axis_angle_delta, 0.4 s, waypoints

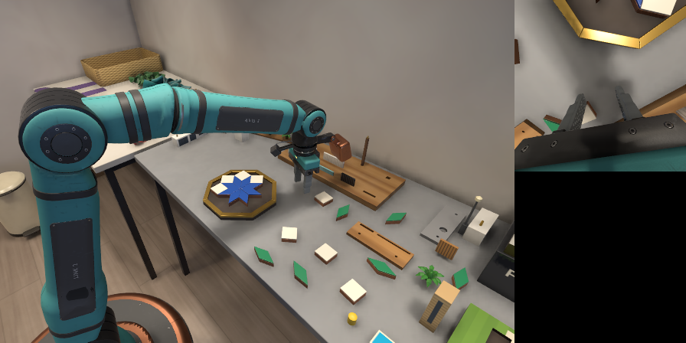R 746 134 50, 0 1 -100, 2 100 1, 51. Base. Camera 387 -508 637, 25 77 -59, 94 -35 -5

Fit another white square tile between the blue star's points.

position: 5.2 -4.9 -1.4; rotation: -0.03 -0.01 1.00 12.7
base: 0.0 0.0 0.0
